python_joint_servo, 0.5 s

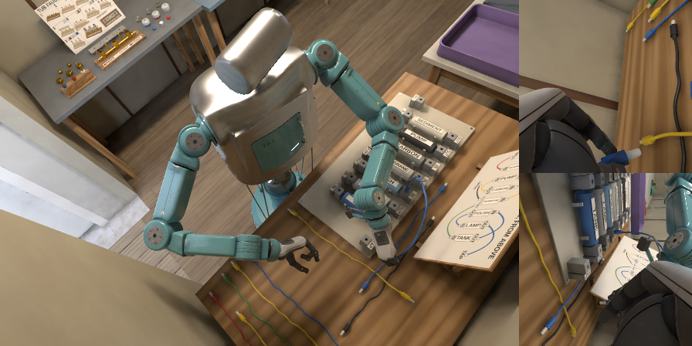R joints 49 57 -54 115 76 -41 -70, 501 -161 183, 70 12 -71, -17 99 0, 18, tips 15 24 124, 15 71 126, 7 44 74. L joints 61 18 -69 83 12 -60 26, 625 64 125, 40 26 -88, -79 58 -19, 3, tips 15 -34 124, 16 -59 125, 7 -45 63. Torso joints 358. Base. Camera 674 -234 1147, -49 11 -87, 54 82 -20
right.servo_j([0.861, 0.990, -0.947, 2.010, 1.322, -0.707, -1.215])
right.gripper.move(0.018)
right.move_thumb(0.015, 0.024, 0.124)
right.move_index(0.015, 0.071, 0.126)
right.move_middle(0.007, 0.044, 0.074)
left.servo_j([1.057, 0.311, -1.198, 1.447, 0.211, -1.045, 0.453])
left.gripper.move(0.003)
left.move_thumb(0.015, -0.034, 0.124)
left.move_index(0.016, -0.059, 0.125)
left.move_middle(0.007, -0.045, 0.063)
torso.move(0.358)
base.move(0.000, 0.000, 0.000)

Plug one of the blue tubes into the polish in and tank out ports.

right.servo_j([0.861, 0.990, -0.947, 2.010, 1.320, -0.708, -1.213])
left.servo_j([1.024, 0.542, -1.284, 1.747, 0.151, -0.919, 0.284])
left.gripper.move(0.000)
left.move_thumb(0.017, -0.050, 0.119)
left.move_index(0.019, -0.044, 0.120)
left.move_middle(0.007, -0.045, 0.062)
